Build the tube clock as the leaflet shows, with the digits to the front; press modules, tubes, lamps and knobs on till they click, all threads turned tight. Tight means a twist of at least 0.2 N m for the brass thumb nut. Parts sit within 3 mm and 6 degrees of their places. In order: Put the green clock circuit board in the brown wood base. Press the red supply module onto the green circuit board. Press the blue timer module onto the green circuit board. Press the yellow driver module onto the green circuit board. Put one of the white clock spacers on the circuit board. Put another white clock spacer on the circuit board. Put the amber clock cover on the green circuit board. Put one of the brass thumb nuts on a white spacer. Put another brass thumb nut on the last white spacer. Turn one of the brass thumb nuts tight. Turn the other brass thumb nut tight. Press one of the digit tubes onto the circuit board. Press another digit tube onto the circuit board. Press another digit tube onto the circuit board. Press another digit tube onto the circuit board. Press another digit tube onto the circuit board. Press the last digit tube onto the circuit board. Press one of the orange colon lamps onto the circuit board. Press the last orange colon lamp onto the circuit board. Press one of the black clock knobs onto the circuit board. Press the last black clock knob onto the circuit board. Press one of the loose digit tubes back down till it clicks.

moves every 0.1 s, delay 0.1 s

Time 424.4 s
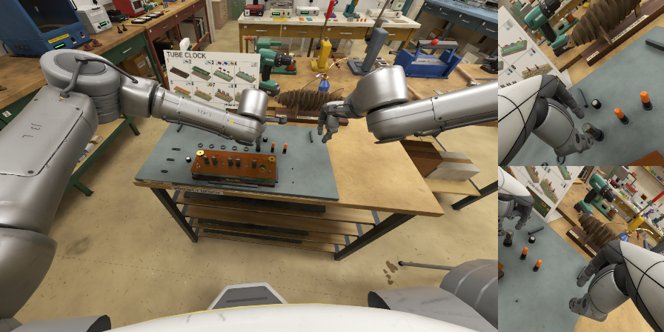C549 R560592364500600500493500600010t515532634i517570635m507547580r489543571e631505293 L509613384500600500490500401016t515471634i516425636m507453580r489457571e424537331 E496550

L499509499
L499506499
hold
L499501498
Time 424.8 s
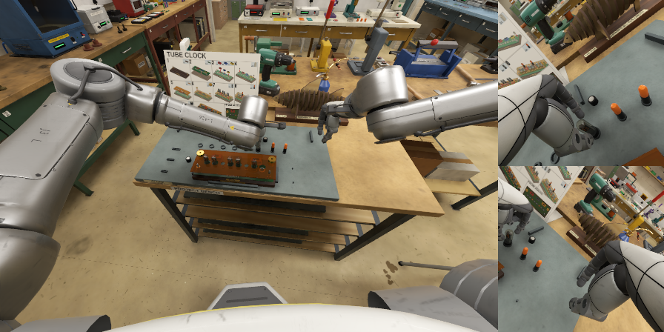C549 R560592364500600500493500600010t515532634i517570635m507547580r489543571e631505293 L509618384500600500490500401016t515471634i516425636m507453580r489457571e424540331 E496550

hold
hold
Lt500499500
Lt501496500i500503500
Lt501496500i500504500
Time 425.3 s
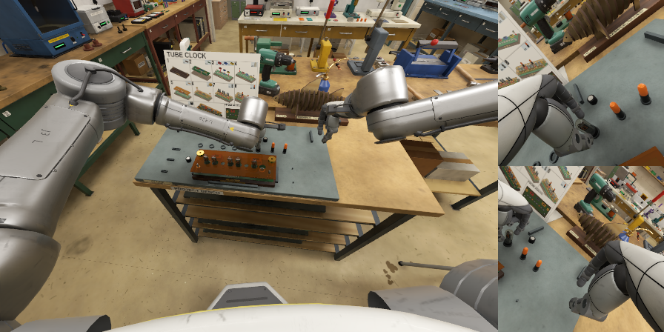C549 R560592364500600500493500600010t515532634i517570635m507547580r489543571e631505293 L509618384500600500490500401015t515471634i516425636m507453580r489457571e424541331 E496550

Lt501496500i500504500
Lt501496500i500504500
Li500504500
Lt500496500i500504500
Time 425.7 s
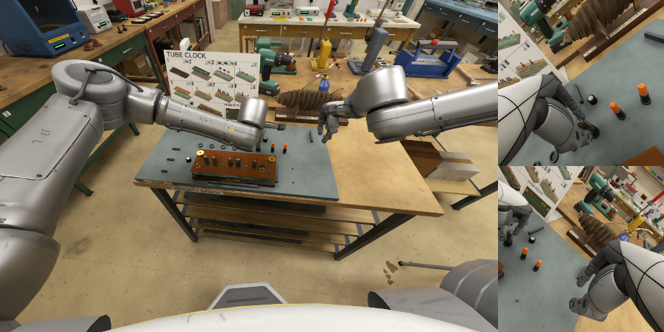C549 R560592364500600500493500600010t515532634i517570635m507547580r489543571e631505293 L509618384500600500490500401007t516465634i517430636m507453580r489457571e424541331 E496550

Li500505500
Lt502491497i502510497
Lt504478491i504523490m500500497r500500497
L499498499t507466484i507533483
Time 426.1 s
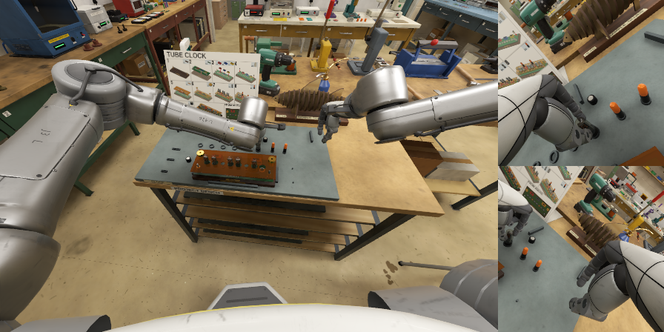C549 R560592364500600500493500600010t515532634i517570635m507547580r489543571e631505293 L509618384500600500490500401004t516464634i517433636m507453580r489457571e424541331 E496550

L499494499i506533483m500500496r500500497
L499487498t506468486i506531485m500500497r500500497
L500478493t502476490i504524490m500500497r500500497
L500470486t501484494i502517494m500500497r500499497e497477498
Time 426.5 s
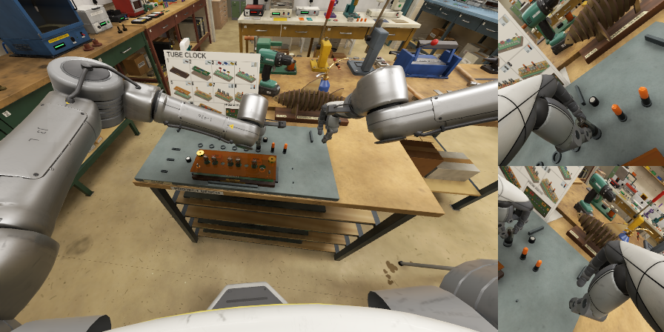C549 R560592364500600500493500600010t515532634i517570635m507547580r489543571e631505293 L509615383500600500490500401003t516463634i517434635m507453575r489456566e424540331 E496550

L501468473t501485495i503515495m500500497r500499497
L502472462t501483494i503516494m500500497r500499497
L502480454500501500500t502479492i504520492m500500497r500499497
L503486451501501500500t502476490i504524490m500500497e498488498
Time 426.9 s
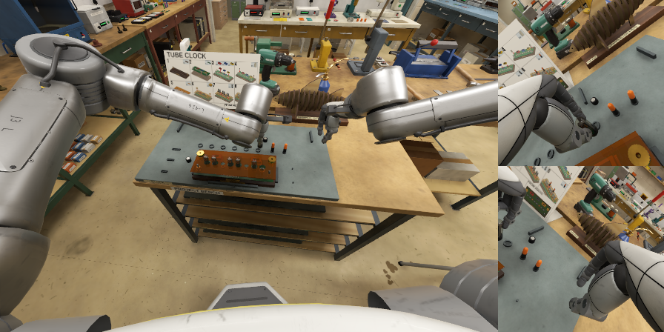C549 R560592364500600500493500600010t515532634i517570635m507547580r489543571e631505293 L510603372500600501490501401004t516463634i517434635m507453571r489455562e421531330 E496550

L502493453t502473489i504527488m500499497r500499498
L502500456500501501500t503470487i504530486r500499499
L502506468t504467485i505533484
L501510482t504467484
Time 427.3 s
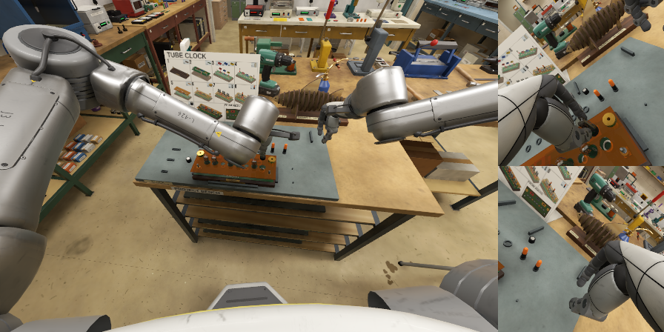C549 R560592364500600500493500600010t515532634i517570635m507547580r489543571e631505293 L511602354500600502488502401004t516463633i519434635m507452568r489454560e421528329 E496550

L500508493t504467485
L499504497t503472488i505528487
Lt502480493i504521492m500499499r500499499
Lt501485495i502515495
